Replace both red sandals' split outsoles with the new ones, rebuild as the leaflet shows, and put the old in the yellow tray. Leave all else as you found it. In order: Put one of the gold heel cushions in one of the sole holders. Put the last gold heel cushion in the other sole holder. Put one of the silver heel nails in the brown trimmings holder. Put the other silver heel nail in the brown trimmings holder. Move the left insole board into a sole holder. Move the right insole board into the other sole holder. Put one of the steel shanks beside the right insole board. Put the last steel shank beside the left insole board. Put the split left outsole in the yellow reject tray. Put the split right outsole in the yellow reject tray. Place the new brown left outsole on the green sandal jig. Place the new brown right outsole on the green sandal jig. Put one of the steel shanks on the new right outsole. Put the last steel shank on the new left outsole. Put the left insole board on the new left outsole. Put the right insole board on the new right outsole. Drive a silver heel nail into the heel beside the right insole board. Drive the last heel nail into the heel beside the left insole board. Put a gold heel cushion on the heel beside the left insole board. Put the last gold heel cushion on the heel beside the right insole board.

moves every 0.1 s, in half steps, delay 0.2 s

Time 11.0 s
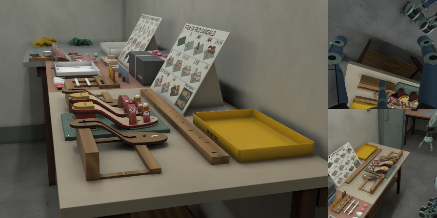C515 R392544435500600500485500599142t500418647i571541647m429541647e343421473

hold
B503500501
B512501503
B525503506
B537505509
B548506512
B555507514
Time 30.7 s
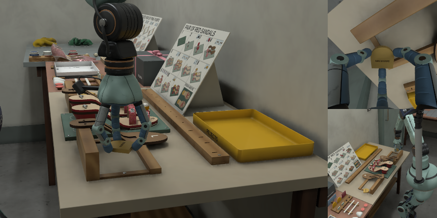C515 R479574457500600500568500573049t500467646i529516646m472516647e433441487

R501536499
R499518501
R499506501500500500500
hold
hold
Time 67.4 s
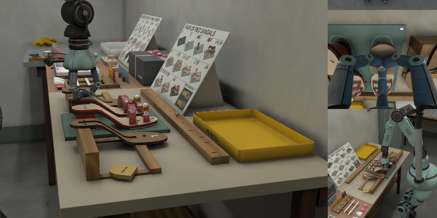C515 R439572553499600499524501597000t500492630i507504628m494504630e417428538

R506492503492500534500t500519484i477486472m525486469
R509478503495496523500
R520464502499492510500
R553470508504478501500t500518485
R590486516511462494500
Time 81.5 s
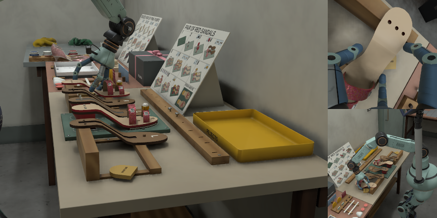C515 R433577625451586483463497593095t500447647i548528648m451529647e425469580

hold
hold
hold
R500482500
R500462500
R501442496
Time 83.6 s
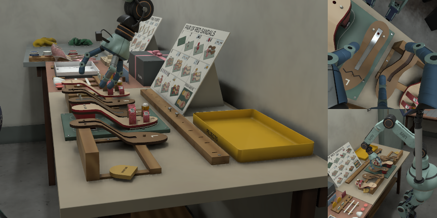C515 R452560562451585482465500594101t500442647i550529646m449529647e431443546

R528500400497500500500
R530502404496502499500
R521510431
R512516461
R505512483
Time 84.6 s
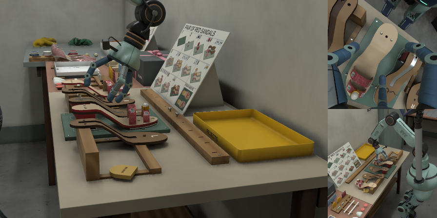C515 R461562533452585480466502594101t500442647i550529646m449529647e437442531

R503546500
R501558499
R500550500
R500534500
R500518500
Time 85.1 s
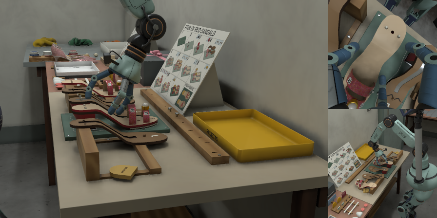C515 R461573533451585480466502594101t500442647i550529646m449529647e441448532

hold
R500500500
hold
Rt500511500i493496500m507496500
hold
Rt500510500i494496500m507496500
Rt500509500i497498500m506495500
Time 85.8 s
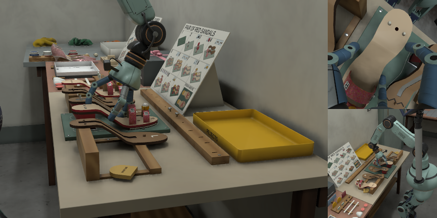C515 R461576533452585480466502594093t500447647i547528646m452528647e443451533

Rt500509499i497498500m506494499
Rt500510499i496496500m505494499
Rt500510499i496495500m505493500
Rt500511499i496493500m503492500
Ri496492500
Rm502493500
hold
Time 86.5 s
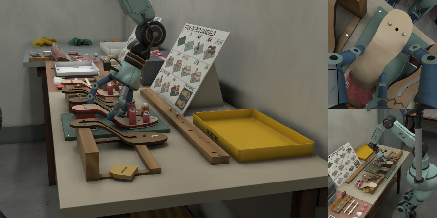C515 R461576533452585480466502594081t500453647i542526647m458525647e443451533

hold
R501496499
R501490496
R500474494
R503460489
R510462460
R519474427
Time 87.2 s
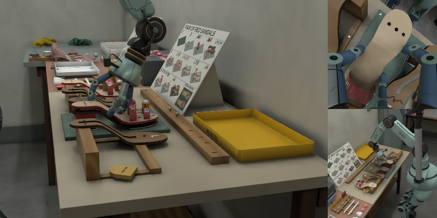C515 R462571531452585480466502594081t500453647i542525647m458525647e441448531

R524488407
R524496402
R524500402
R525500400
R527500399
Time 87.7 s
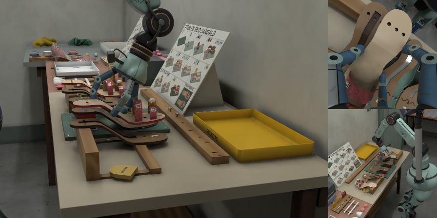C515 R468567508452585481466502594081t500453647i542525647m458525647e443447519

R524500402
R525500400
R524502402
R523508406
R522516413
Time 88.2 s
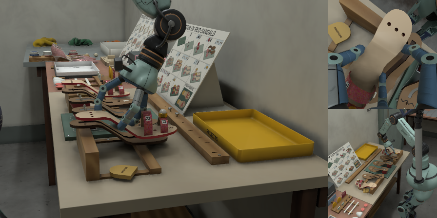C515 R474567483451585481466502594081t500453647i542525647m458525647e445451507

R515526446
R506532476
R501522496
hold
hold
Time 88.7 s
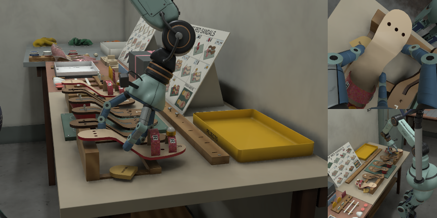C515 R478574468451585481466502594081t500453647i542525647m457525647e449459497

hold
R501506501
R499514501
R499516501
R500512500501500499500
R500508500
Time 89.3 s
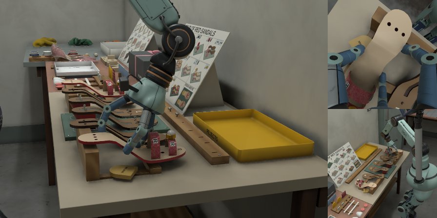C515 R478576468452585480466502594081t500453647i542525647m457525647e450461497

hold
hold
Rt500490500i507504500m493504500
hold
hold
Rt500491499i506503499m494503499
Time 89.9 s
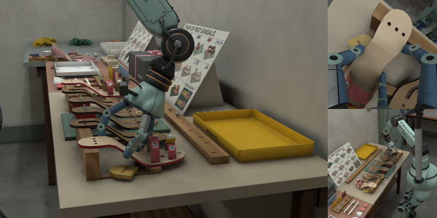C515 R478577468452586481466502594083t500452647i543526647m457525647e450461497

Rt500496500i503501500m498501500
Rt500499500i501500500
Rt500502500
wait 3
R500488500t500511500i490494500m510494500
R500474500
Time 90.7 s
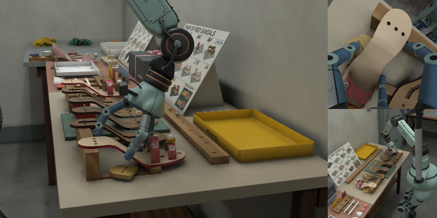C515 R478577468452586481466502594100t500442647i550529647m450529647e450461497

R500460500t500510500i490494500m510494500
R499452504499502499500t500505500i490494494m510494494
R492446520494514495500t500509495i490494490m510494491
R481450537488528489500t500511490i489493487m511494487
R473468555485540483500t500511488i490494490m510494490
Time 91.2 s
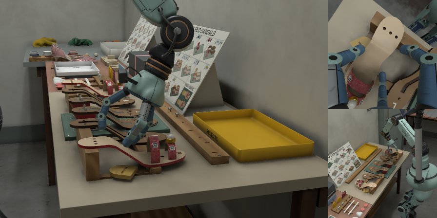C515 R478569468453586481466503594075t500453647i538522646m461523646e447456498

R468488566482548481500t500512490i490494495m509494494
R465498572481550479500i491495498m509494498
R465498572484552479500t500506498i490495500m510494500
R464498573485554481500t500504499i495497500m505498500
R464500570485554481500t500505500i496497500m505498500
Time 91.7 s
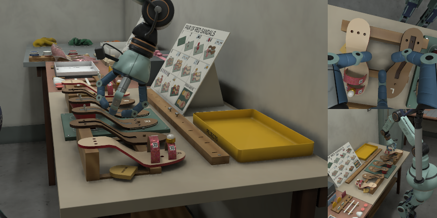C515 R470562485461591484509521597036t500472633i521512633m478512633e436439508

R465500572488556481500t500507500
R465498572491556480500t500505500
R465498572490556482500t500504500i499500500
R465500569491556483500t500500499i497499499m502498499
R465500572494556483500t500504497i492496495m507495495
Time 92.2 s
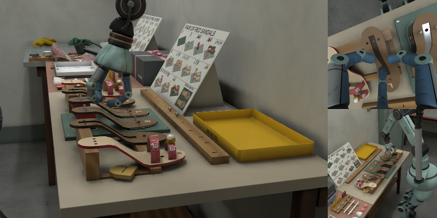C515 R461562503472595489556526579023t500479633i516509633m484510633e428432514

R464502570494556483500t500502499i497499498m503498498
R466512565497552486500t500502501i502501501m498501501
R475524553498542487500
R485530533498526493500
R495528511501512499500
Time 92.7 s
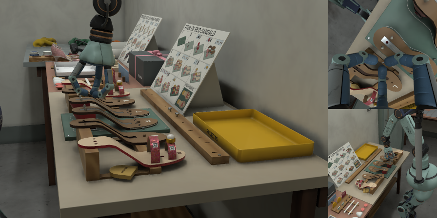C515 R452563522482598494590519539015t500482631i512507630m488507631e420426522

R499516501
R500506500
hold
hold
R501510499
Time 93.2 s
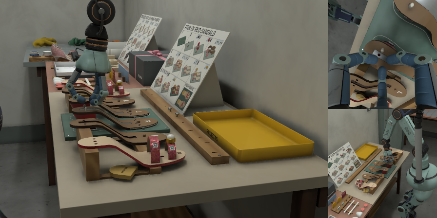C515 R450569526485599495595516527020t500482633i515509632m484509633e423428524

R500520497
R499522499
R500520500
R503514500
R504512501500498500500
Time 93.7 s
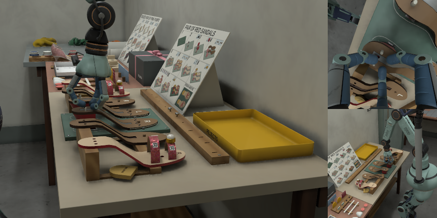C515 R450572526485599495595516527020t500482633i515509632m484509633e426430524

hold
Ri501503502m500503502
hold
Ri501503503m499504503
Ri501504503
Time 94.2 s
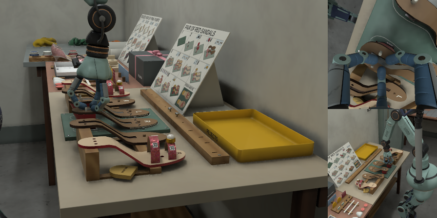C515 R450573526485599495595515528018t500482632i515507631m485507631e427431524

Rt500505500i497501503m503501503
Ri497500502m503500502
Rt500505500i497499502
Rt500500499i500501500m501501500
Rt500501498i497500498m504500498
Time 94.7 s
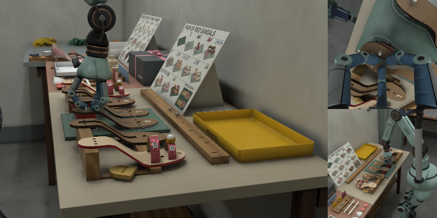C515 R451573526486599496595515528014t500486633i514506632m486506632e427431524

Rt500503497i493498496m507498496
Rt500505497i491497496m508497496
hold
Rt500502499
Ri492499497
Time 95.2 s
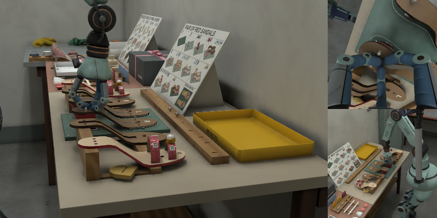C515 R451574526485599496595515528011t500489630i514505630m486505630e427431525

hold
hold
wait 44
R497490500t500499500m508500497
R497472500
R499458499i493500496
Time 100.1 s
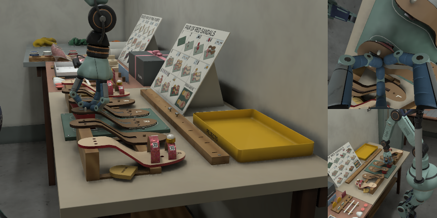C515 R451573526485599495595516528009t500491629i514504631m486504631e426431524

R500456492i493500496
R510470460
R520488426500500500500t500499501m507500497
R527500404500502497500
R529506393i493500497
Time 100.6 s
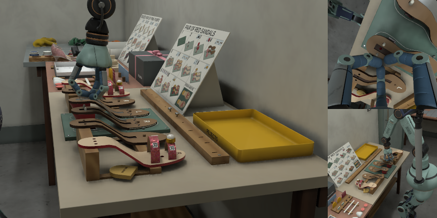C515 R452564521485599496595516528010t500491629i514504631m486504631e421426519

R528508392500500497500
R528508394
R528506394
R528510400497500497500
R519524430
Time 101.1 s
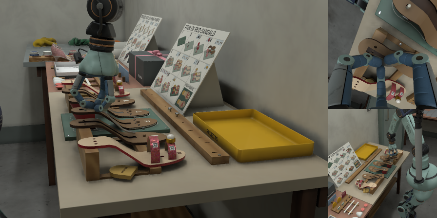C515 R459566495487599497595514528010t500490629i514505632m486505632e424429508

R509538464499500499500
R503534489499500501500
R501524499497500506500
R501514501496500507500
R501508501497500509500
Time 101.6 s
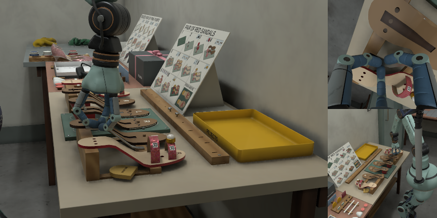C515 R463572479487599497595513528010t500490630i514505632m486505632e431435499

R500504500497500509500
R500506500497500509500
R500506500497500506500
Rt500502500i493499497m507499497
R500500500t500500501i496500499m505500499
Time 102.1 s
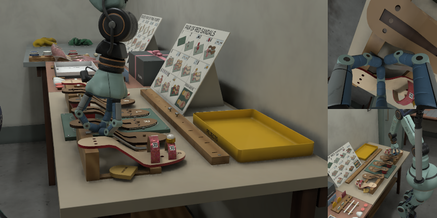C515 R463575479479598494594522527009t500490630i513505631m487504631e435439500

hold
hold
Rt500497501i497501499m503501499
Rt500494502i500503500m499503500
Rt500492502i503504501m497504501
Rt500493502i503504501m497505501
